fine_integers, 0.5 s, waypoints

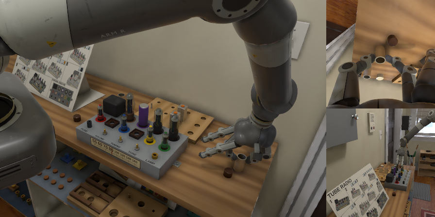R 685 -147 53, 17 20 -97, -63 77 5, 23, tips 0 -25 175, 30 121 160, 0 21 178, -30 122 160. Base. Camera 53 -463 610, 57 63 -52, 77 -63 7
68462,-14704,5306,-9683,27421,1968,2302,0,-2528,17542,3034,12074,16026,0,2104,17756,-3034,12161,15964,0,0,0

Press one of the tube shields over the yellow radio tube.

67638,-14104,8458,-9682,27421,1968,736,0,206,16283,3034,10602,17057,0,-1834,15599,-3034,10681,16990,0,-1,0
